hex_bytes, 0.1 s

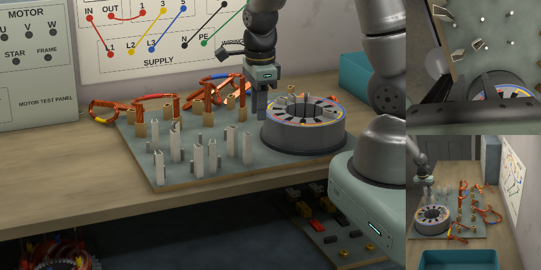R 118 604 1427, 0 100 0, -23 0 97, 31. Base. Camera 1532, -1 42 91, 100 2 0

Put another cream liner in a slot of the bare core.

8927968417FF7FB7A1B75800800800
